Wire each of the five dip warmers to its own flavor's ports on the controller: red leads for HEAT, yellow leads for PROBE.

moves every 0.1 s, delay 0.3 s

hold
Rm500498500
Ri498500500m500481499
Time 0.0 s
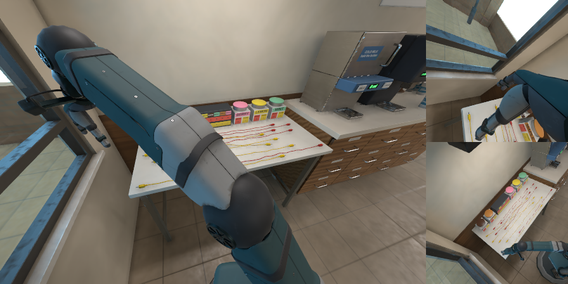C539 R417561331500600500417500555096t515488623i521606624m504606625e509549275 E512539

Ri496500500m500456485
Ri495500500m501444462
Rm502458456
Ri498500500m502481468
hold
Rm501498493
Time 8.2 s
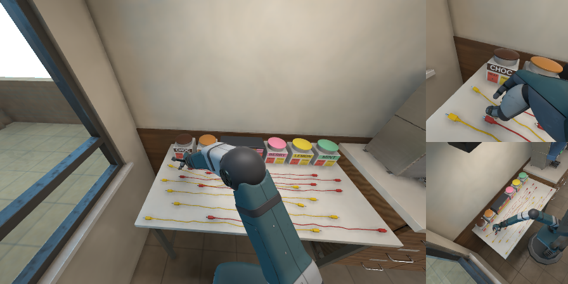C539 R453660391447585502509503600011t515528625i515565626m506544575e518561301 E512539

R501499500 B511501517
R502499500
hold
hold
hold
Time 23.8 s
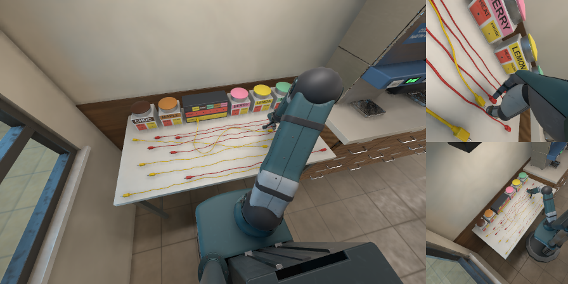C555 R596671400539592498492505600011t515529625i516566626m507544574e559550322 E488555

hold
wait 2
R495508499501500500500
R491517499
R493519500501500500500
R498516500
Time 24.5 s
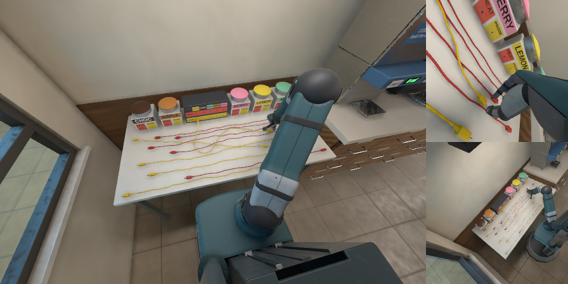C555 R596672400539592499491505599011t515529625i516566626m507544574e560551323 E488555

R499509500
R499503500500500500500
hold
hold
Rt500505500i500496500
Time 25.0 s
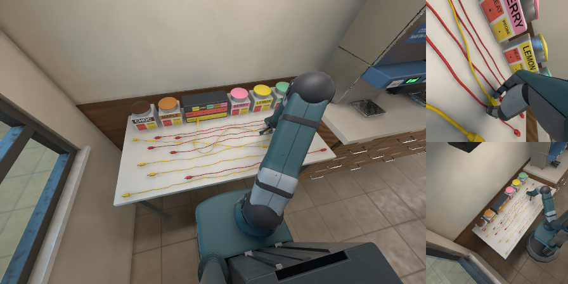C555 R594679400539592500491504599010t515529624i516565625m507544574e560555327 E488555

R500502500
Rt500505500i500495500
Rt500505500i501494500
Rt500505500i501494500
Rt500505500i501493500
Rt501506498i502491498
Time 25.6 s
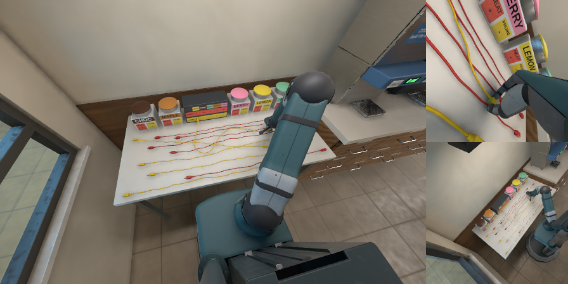C555 R594679401539592501491503599005t515534625i515563626m507544574e561555327 E488555

Rt502517494i504481493m500500498
Rt503526489i505471488m500500497
Rt503529488i505470486
Rt503528488m500500497
Rm500500497
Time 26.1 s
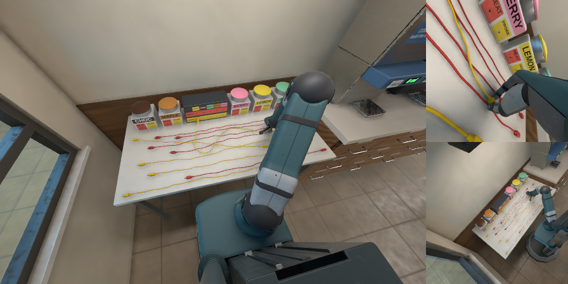C555 R594679401539592501491503600000t515537625i516560626m507544573e560555327 E488555

Rm500500497
Rm500500497
hold
Rm500500497
R501496498
R501484499m500500497
R503470505498497498500t503524490i504473488
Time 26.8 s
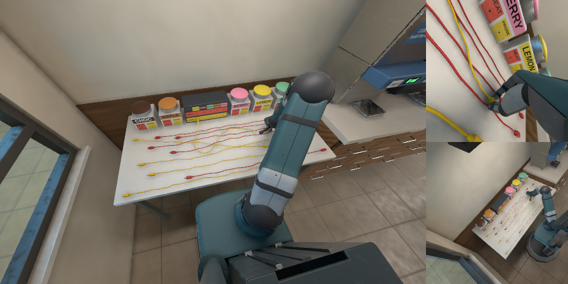C555 R594679401539592501491503599000t514537624i516560626m507544567e560555327 E488555

R507462514496492495500t502517494i502481493m500501498
R512467524492486491500t502514496i502484495
R516479532490481489500
R516493533489478487500t502516495i503482494
R513503528488476487500t503518493i503480492
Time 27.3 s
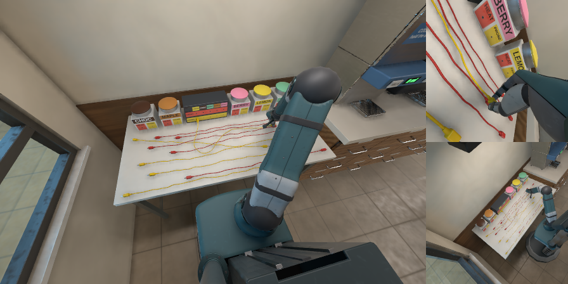C555 R596666404544590500483509598000t514537625i515560626m507544563e558550322 E488555

R510509523488476487500t503521492i503477491
R508512520490475487500t503524491i504475490
R504513516490475487500t503526489i505473488
R500512513490475488500t504529488i506471487
R496510510490474489500t504528488
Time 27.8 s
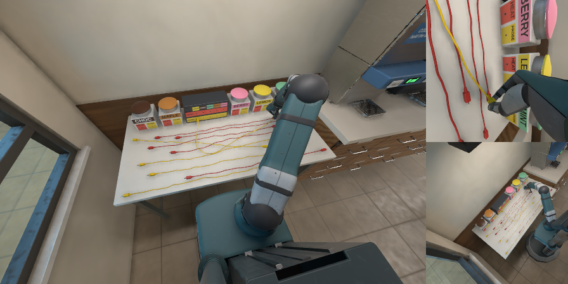C555 R604665419563577504450536579001t514536625i515559626m507545563e561558330 E488555

R492509508490474489500
R489508506491474490500
R487507505491473490500
R486507503491473491500
R486506503491473491500t503525489i505473488
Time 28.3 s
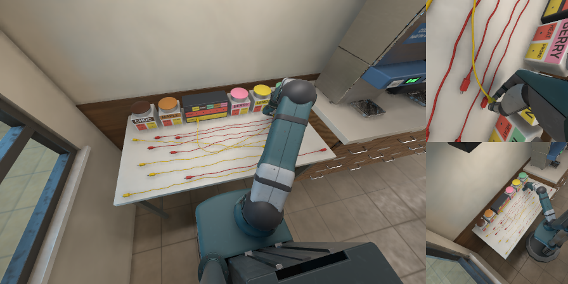C555 R603670426572565525431561540000t514537625i515559626m507545563e561566336 E488555

R487505503492475492500t503524490i505475489
R489504503494480494500t502520492i504478491
R493503502496486496500t502514495i503484494
R496502501498492498500
R498501500499497499500i503484495
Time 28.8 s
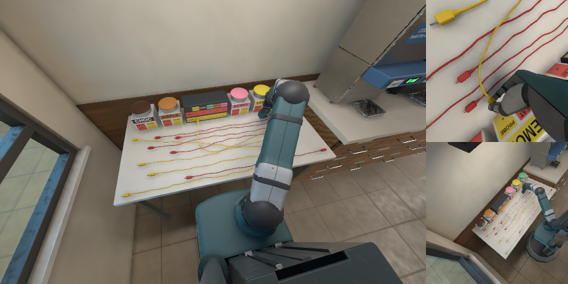C555 R595673429564560548434575496000t514537625i515559626m507545563e558568339 E488555

hold
hold
hold
hold
hold
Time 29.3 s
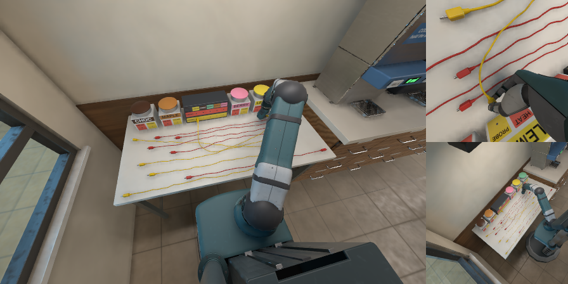C555 R594674430561559553437576487001t514536625i517560627m507545563e557569340 E488555

R505501510504502500500
R509502519508504499500
R508503521507504500500
R504501518504503500500t502517494i502481493
R500500514503501500500t502516495i502483494
R499500509t502515495i502484494
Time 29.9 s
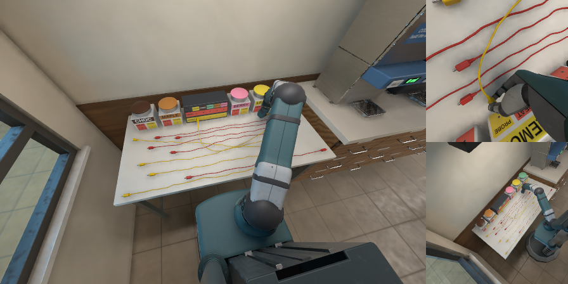C555 R596674435563555555437577494001t514536625i517560627m507545563e558571341 E488555

R499500505
R499500503
hold
Rt501516495i502483494
Rt502519494i503481493
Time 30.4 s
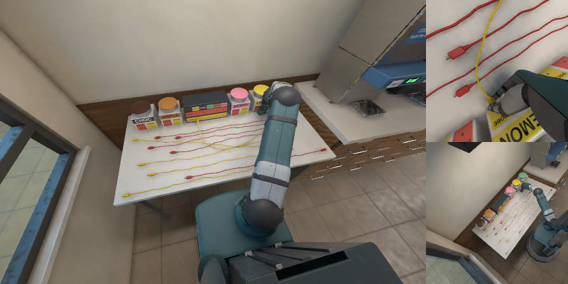C555 R596675440564554555437577498001t514536625i516559626m507545563e558576343 E488555

Rt502522492i503478491
R500500502499500500500t503525490i504475489
R499499504496498500500t503528488i505472487
R499498507494497501500i505471487
R499498508495497501500
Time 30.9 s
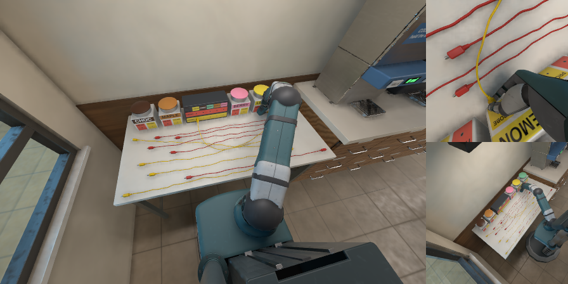C555 R596675441564554555437577498001t514536625i515559626m507545563e558576344 E488555

R500499507496498500500
R500499507497498500500
R499499508498498500500
R499499509499498500500
R500499509499498500500
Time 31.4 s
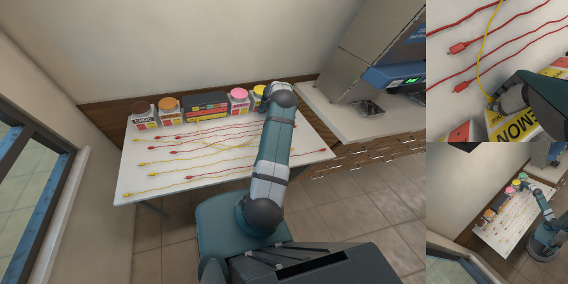C555 R596674443561559553436576489000t516536625i518559626m507545563e558580346 E488555

R500499509
R500500508
R500501508
R500501508
R500501508t500528488i503471486
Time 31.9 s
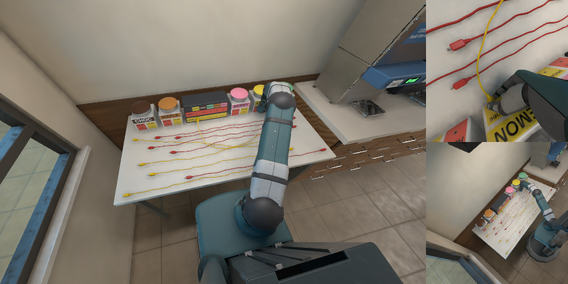C555 R596674444560561552436575485000t517537625i518559627m507545563e559583347 E488555

hold
hold
R501501505t500514495i502485495
R501501502t499500500i501500500
R502501501t500498500i501502500
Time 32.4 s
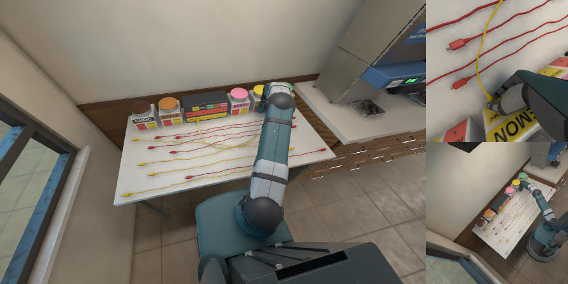C555 R596674445560561552436575485000t518537625i517559626m507545563e559584348 E488555

R502501500t499496500i499504500
R501501499500500500500t499492499i499507499m500499503
Rt498491499i498506498m500499506
Rt498495500i498502499
Rt498499500m499500506
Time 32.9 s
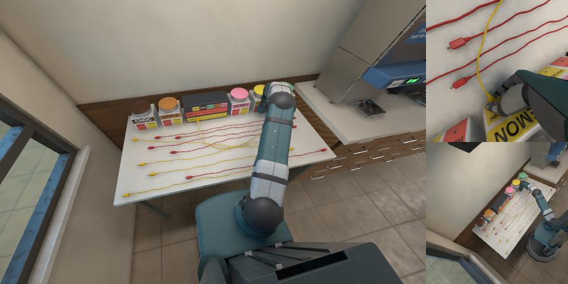C555 R596674444560560553437576485005t518534625i518563627m507545563e559583347 E488555

R499498498i499498500m499500506
R492490491502503501500m500500502
R486481483504508503500m500500502
R490478479506517506500m500500502
R499480480508524508500
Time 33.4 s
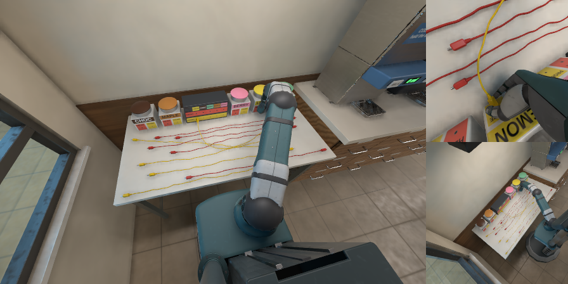C555 R595674443560560552436576486012t516528624i515566625m506543572e559582346 E488555

R506484482509527509500
R510486483509527510500
R512487485509527510500
R513489487509527510500
R514490488510527511500
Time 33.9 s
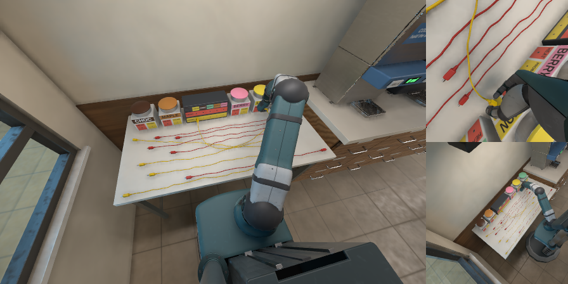C555 R594664432569562536429567522011t515528624i515566625m506543574e556566338 E488555

R515492490510526511500
R515494494510526511500
R516496498511526512500
R516499503512525512500
R517504508512525512500
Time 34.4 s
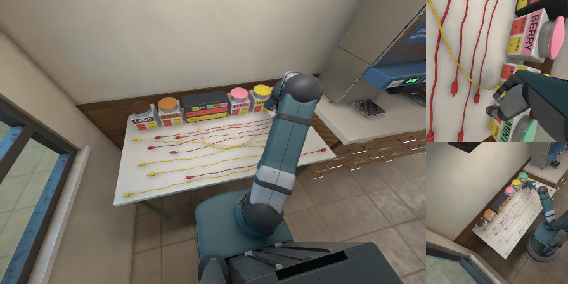C555 R602659425569572514440545566011t515528624i515566625m506543574e559560332 E488555

R517511512512524513500
R515518513513523513500
R510525508512519511500
R505528503509515509500
R501519501505508505500
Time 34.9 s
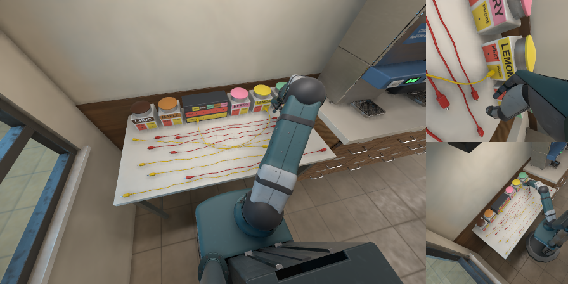C555 R610662428553585501471517594011t515528624i515566625m506543574e563562332 E488555

R499508500
R499501500501500500500
hold
R500500500
hold
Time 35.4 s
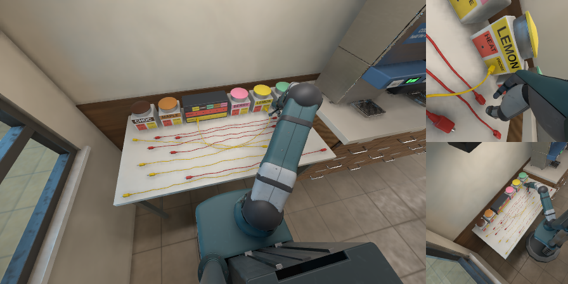C555 R611671430544590502488504599011t515528624i515566625m506543574e566568336 E488555

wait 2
R495509499
R491518498499498500500
R493521499
R497518500
R499510500
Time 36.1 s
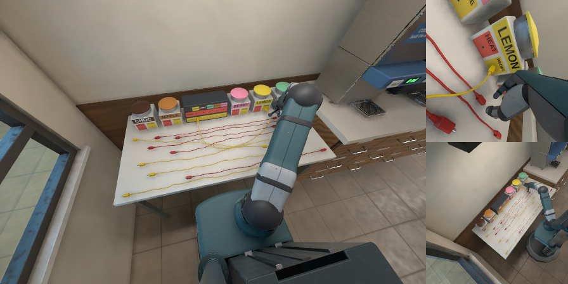C555 R611672430544590503488503599011t515528624i515566625m506543574e566569336 E488555

hold
hold
Rt500505500i501496500
R500503499
hold
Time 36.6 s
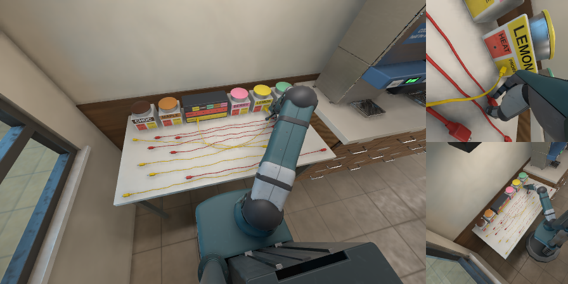C555 R609679430544590503486504599011t515528624i515565625m506543574e566572339 E488555

R500503499t500504500i501495500
Rt500504500i501494500
Rt500504500
Rt500505500i501492500
Rt500504499i501492498
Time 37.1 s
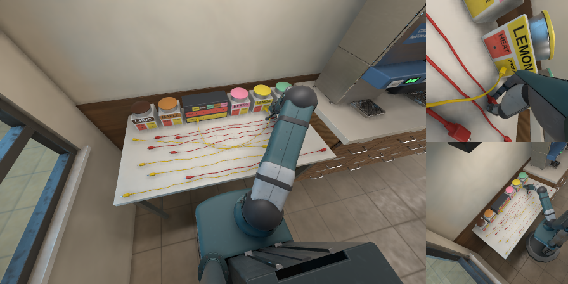C555 R609679430544590503486503599004t516534624i515563626m506543574e566572339 E488555

Rt501514495i503483494m500500497
Rt502523490i505475488
Rt503525489i505474488m500500497
Rt502526489i505473488m500500497
Rt502525489m500500497
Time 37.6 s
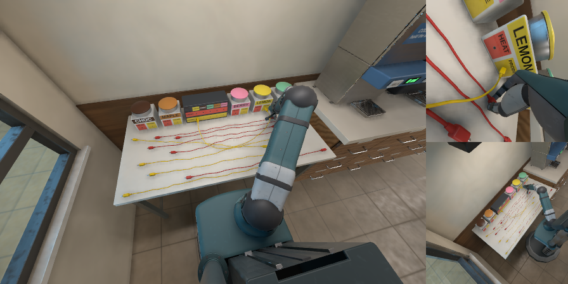C555 R609679430544590503486503599001t516536624i515560626m506544573e566572339 E488555

Rm500500497
Rm500500497
hold
R500501498m500500497
R500490498498498499500
R499477498496494496500m500500497
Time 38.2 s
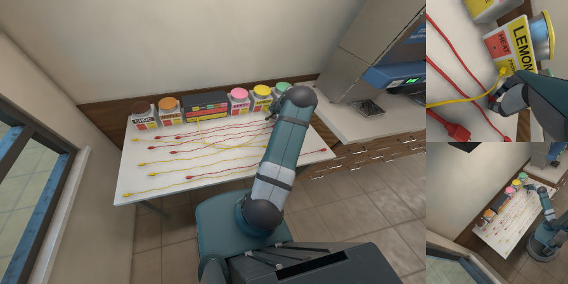C555 R609679430544590503486503599000t516538624i516560626m506544568e566572339 E488555

R493468495493487492500t502518493i503479492m500500497
R487468492490481489500t501510496i502486495m500501498
R483475489488477487500t501512496i502484495m500501498
R481485487488476487500t502515495i503482494m500501499
R480492487488475487500t502518493i503480492
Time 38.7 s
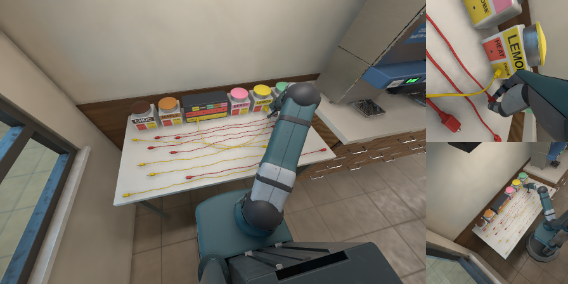C555 R607671428549587503477510597000t516538624i516560626m506544564e564567336 E488555

R480495487488474487500t503521492i504478491
R479499489489474488500t502519493i503480492
R479502490490474488500t502517494i502482493
R479505491490474489500t502514495i499485494
R480508492490474489500t502512496i501487495
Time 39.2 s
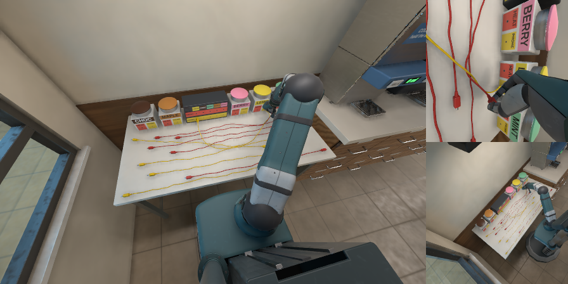C555 R598662422566574512443539573001t516536624i517559626m507545562e558558330 E488555

R480511495490473489500
R480513497491473489500
R480515502491473490500t502515495i503484495
R482516508492473491500t502518494i503481494
R487516516493477492500t503520492i504479492
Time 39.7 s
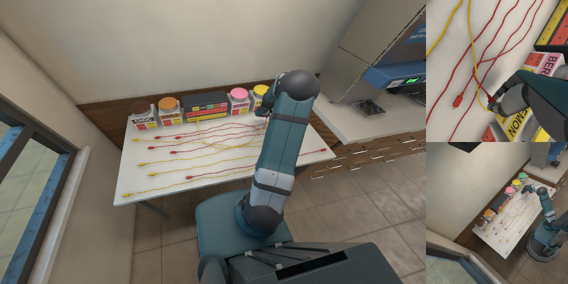C555 R587665419570563534428563531001t516536624i515560626m507545562e553556330 E488555

R491514520495483494500t503522491i504476490
R496509516497490497500t503524489i505474488
R498504508499495499500t502525489i503473487
R499501503500498499500t502522491i502476489
R499500500t502515495i503484494
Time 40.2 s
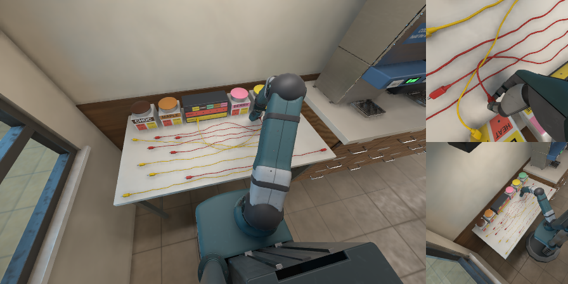C555 R579673425559559555435575490000t517537624i518560626m507545562e551562336 E488555

Rt501512496i501487495
hold
hold
hold
R504501510503501500500
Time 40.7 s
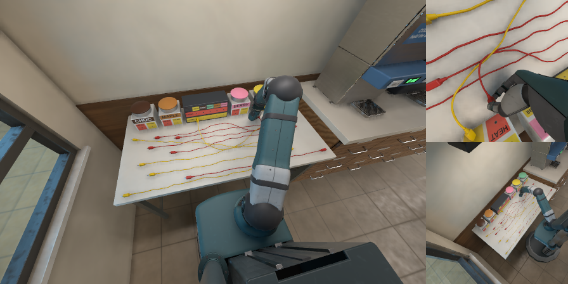C555 R578674427558558557437576486001t517537624i517560626m507545562e551564338 E488555

R508502519506501499500
R507502522506501499500
R504500519
R500500514502500500500i502486496
R499500509
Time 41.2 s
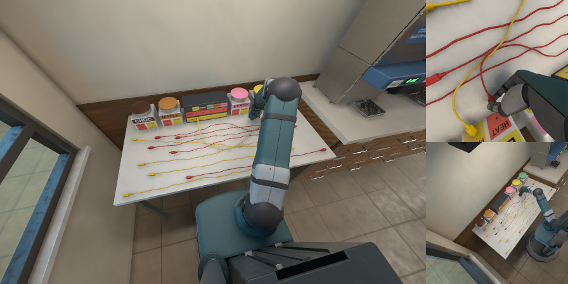C555 R580674431559555559437577490001t517537624i515560626m507545562e551566339 E488555

R499500505
R499499504t501513496i503484495
Rt501515494i503482493
Rt501518493i504479492
Rt501521492i504477491
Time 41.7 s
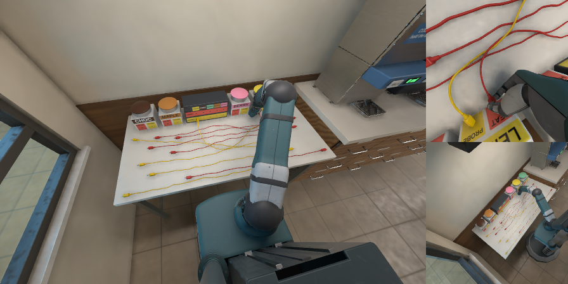C555 R581675438559553561437577493001t517537624i515560626m507545562e552570342 E488555

Rt501523490i504475489
Rt501526489i501473487
Rt502526489
hold
Ri504475488
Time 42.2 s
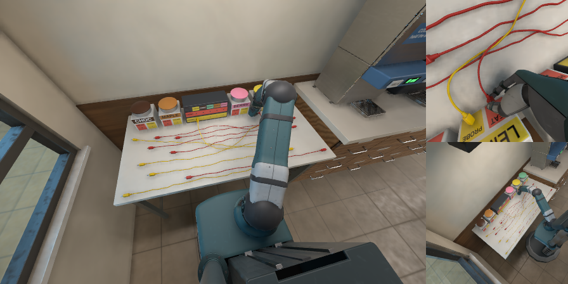C555 R580674439559553561437577493000t517537624i523558626m507545562e551570342 E488555

R500497504497498500500
R501496505494496499500
R500497506495496499500
R500498507497498500500
R499498508498498500500
